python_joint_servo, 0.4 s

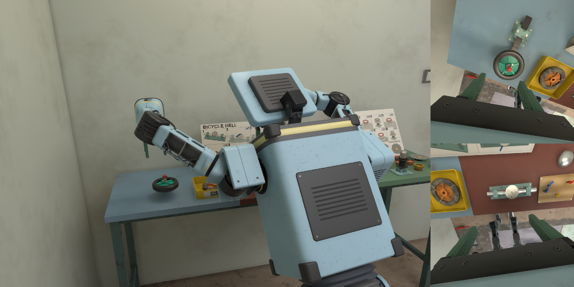R joints 150 24 -87 103 -62 98 -98, 427 -63 249, 0 0 -100, 0 -100 0, 110. L joints -7 131 39 75 122 -89 14, 555 448 222, 1 -1 -100, 4 -100 1, 70. Torso joints 320. Base. Camera -796 604 669, 91 -30 -29, -32 -95 -4
right.servo_j([2.621, 0.414, -1.510, 1.796, -1.083, 1.710, -1.712])
right.gripper.move(0.110)
left.servo_j([-0.129, 2.295, 0.678, 1.312, 2.129, -1.552, 0.248])
left.gripper.move(0.070)
torso.move(0.320)
base.move(0.000, 0.000, 0.000)

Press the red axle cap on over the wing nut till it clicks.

left.servo_j([-0.127, 2.297, 0.678, 1.303, 2.129, -1.560, 0.244])
